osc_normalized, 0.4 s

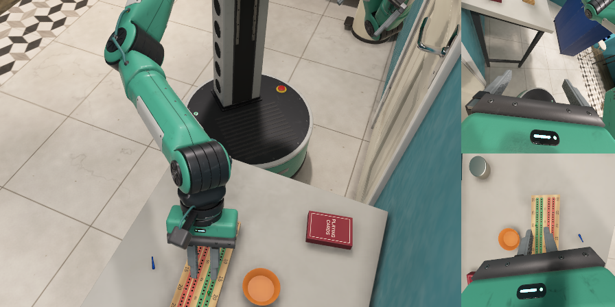R 832 -482 89, 39 -15 -91, -47 -88 -5, 24. L 408 85 196, 15 -76 -63, -84 -43 33, 110. Camera 1099 -553 782, -56 24 -79, 38 92 1

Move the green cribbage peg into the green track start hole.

[0.016, -0.009, -0.041, -0.048, 0.017, 0.027, 0.57, 0.000, 0.000, 0.000, 0.000, 0.000, 0.000, -1.00]
